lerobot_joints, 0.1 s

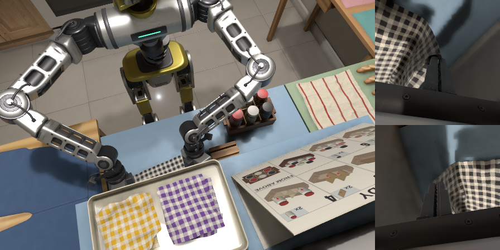R joints 99 45 -125 100 -131 42 -15, 566 -224 955, 61 5 -79, -79 -7 -61, 2. L joints 84 18 -104 90 49 -68 -159, 552 39 949, 56 0 -83, 74 44 50, 2. Torso joints 483. Base. Camera 713 -22 1849, -38 7 -92, 28 96 -4
{"right_j1.pos": 98.9, "right_j2.pos": 45.3, "right_j3.pos": -124.9, "right_j4.pos": 100.1, "right_j5.pos": -130.9, "right_j6.pos": 41.9, "right_j7.pos": -14.7, "right_grip.pos": 2, "left_j1.pos": 83.9, "left_j2.pos": 18.4, "left_j3.pos": -103.8, "left_j4.pos": 89.9, "left_j5.pos": 48.9, "left_j6.pos": -67.6, "left_j7.pos": -158.9, "left_grip.pos": 2, "t1.pos": 483.4, "forward.pos": 0.0, "left.pos": 0.0, "turn_left.pos": 0.0}

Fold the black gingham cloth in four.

{"right_j1.pos": 98.8, "right_j2.pos": 45.6, "right_j3.pos": -125.0, "right_j4.pos": 100.5, "right_j5.pos": -131.3, "right_j6.pos": 41.6, "right_j7.pos": -14.9, "right_grip.pos": 0, "left_j1.pos": 83.8, "left_j2.pos": 18.6, "left_j3.pos": -104.0, "left_j4.pos": 90.7, "left_j5.pos": 47.9, "left_j6.pos": -68.0, "left_j7.pos": -157.6, "left_grip.pos": 2, "t1.pos": 483.4, "forward.pos": 0.0, "left.pos": 0.0, "turn_left.pos": 0.0}
